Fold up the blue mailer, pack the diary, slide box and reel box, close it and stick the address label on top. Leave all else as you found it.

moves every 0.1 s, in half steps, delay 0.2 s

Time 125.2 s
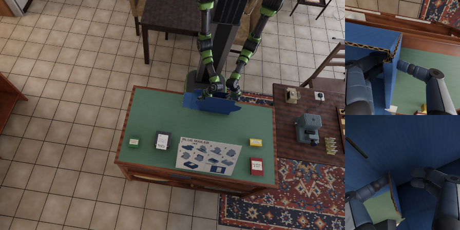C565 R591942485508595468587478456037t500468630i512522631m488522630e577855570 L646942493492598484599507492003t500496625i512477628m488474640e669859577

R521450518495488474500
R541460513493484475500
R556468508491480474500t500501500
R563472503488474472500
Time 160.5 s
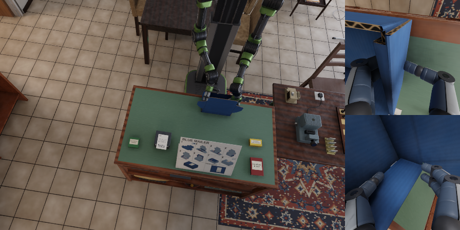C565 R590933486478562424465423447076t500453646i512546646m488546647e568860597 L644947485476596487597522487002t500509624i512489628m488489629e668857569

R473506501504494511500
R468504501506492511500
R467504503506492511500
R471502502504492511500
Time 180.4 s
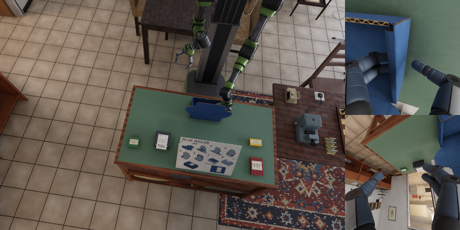C565 R534863527464580452585507448081t500450646i512549647m488548647e566858621 L621939471475596487596523486034t500526629i512475631m488475631e656849552

L506410500
L507404502
L520406501499498503500
L544414504496494506500
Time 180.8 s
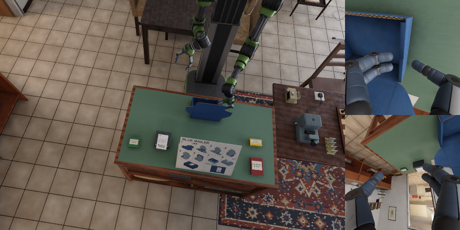C565 R534863527464580452585507448081t500450646i512549647m488548647e566858621 L622926471475596487596523486034t500526629i512475631m488475631e658851555

L574426505493488511500
L601432509489482517500
L617438513488476521500
L624440520488474526500
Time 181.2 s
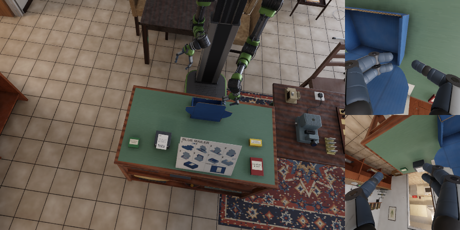C565 R534863527464580452585507448081t500450646i512549647m488548647e566858621 L632911471470594482595528491034t500526629i512475631m488475631e665855563

L625442523487472530500
L623444528486472533500
L621446531486470533500
L619448536487470534500
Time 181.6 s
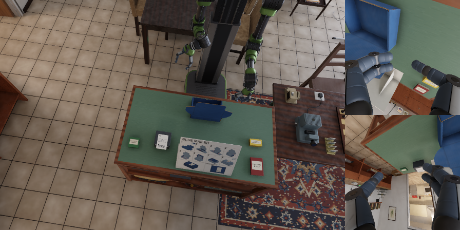C565 R534863527464580452585507448081t500450646i512549647m488548647e566858621 L651902474460587471591542501034t500526629i512475631m488475631e672858572

L617452541489470534500
L614454544489472534500
L611458550489470534500
L611460554491470535500
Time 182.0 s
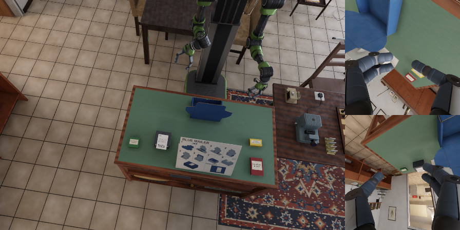C565 R534863527464580452585507448081t500450646i512549647m488548647e566858621 L674892480449574455577562514034t500526629i512475631m488475631e678860586

L613462560491470535500
L613464566493470534500
L611468573492468532500
L610468577494468530500
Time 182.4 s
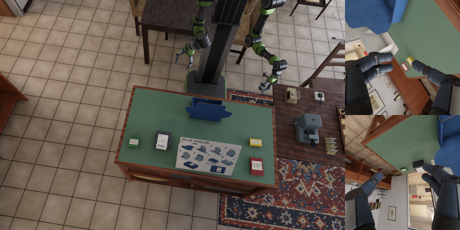C565 R534863527464580452585507448081t500450646i512549647m488548647e566858621 L691886488444561444562576522034t500526629i512475631m488475631e677860591

L607472581493468528500
L604472584494468525500
L601474587495466523500
L600476590494464519500
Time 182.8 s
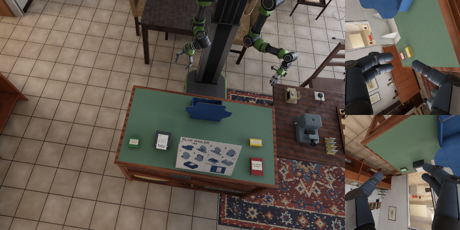C565 R534863527464580452585507448081t500450646i512549647m488548647e566858621 L710880501446548431542586528034t500526629i512475631m488475631e675860594

L595476594495462517500
L592476597494460513500
L583474596493458509500
L573474593490456508500
